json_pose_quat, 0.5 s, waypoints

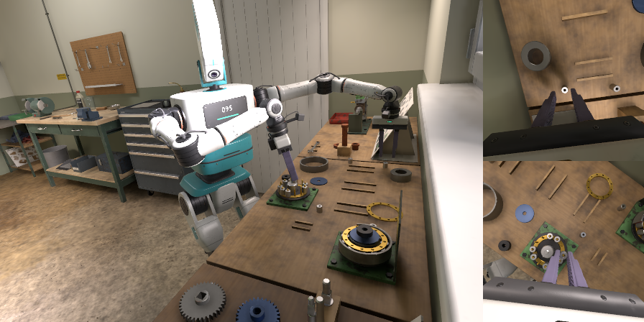R 439 70 920, 13 20 -97, 82 -57 0, 19. L 496 567 865, 0 0 -100, -89 -46 0, 38. Base. Camera 1135 -564 1363, -80 48 -36, 56 82 -12
{"right": {"position": [0.439, 0.070, 0.920], "rotation": [0.057, -0.881, -0.458, -0.106], "gripper": 0.019}, "left": {"position": [0.496, 0.567, 0.865], "rotation": [0.002, 0.855, -0.518, 0.001], "gripper": 0.038}, "base": [0.000, 0.000, 0.000]}

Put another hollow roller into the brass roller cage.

{"right": {"position": [0.438, 0.070, 0.888], "rotation": [0.056, -0.880, -0.459, -0.107], "gripper": 0.000}, "left": {"position": [0.493, 0.565, 0.832], "rotation": [0.002, 0.856, -0.517, 0.001]}}
